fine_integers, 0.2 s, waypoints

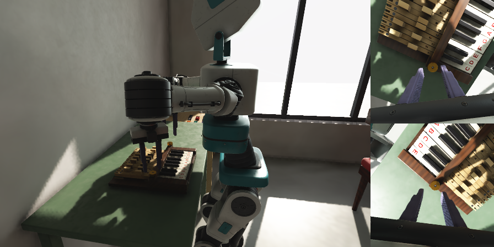R 318 -52 120, 0 0 -100, 82 57 0, 44. L 308 241 106, 0 -1 -100, -82 -57 0, 44. Base. Camera 48 871 525, 19 -92 -34, -98 -20 -1
31765,-5205,12029,14571,27813,67,4376,30777,24131,10593,27773,-14597,52,4377,0,0,0

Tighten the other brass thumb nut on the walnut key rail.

33073,-13250,14305,14564,27842,13,4376,31088,27207,12980,29650,-10277,99,4377,-12,6,0
